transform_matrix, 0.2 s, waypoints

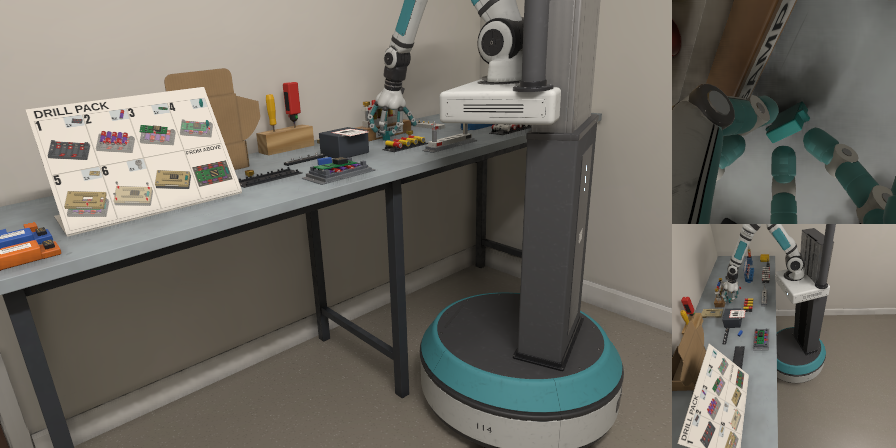R 517 -146 857, 25 -7 -97, -65 72 -22, 27, tips 0 -20 147, 112 -37 130, 13 18 147, -13 18 146, -35 -11 147. Base. Camera -370 1470 1183, 54 -77 -34, -83 -55 -8
matrix: -0.713 -0.654 0.251 0.517 -0.688 0.723 -0.070 -0.146 -0.135 -0.222 -0.966 0.857; gripper: 0.027; thumb: 0.000 -0.020 0.147; index: 0.112 -0.037 0.130; middle: 0.013 0.018 0.147; ring: -0.013 0.018 0.146; little: -0.035 -0.011 0.147
base: 0.000 0.000 0.000

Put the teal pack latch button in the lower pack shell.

matrix: -0.714 -0.653 0.253 0.517 -0.687 0.723 -0.072 -0.145 -0.136 -0.225 -0.965 0.855; index: 0.112 -0.036 0.130; middle: 0.014 0.018 0.147; little: -0.035 -0.012 0.147
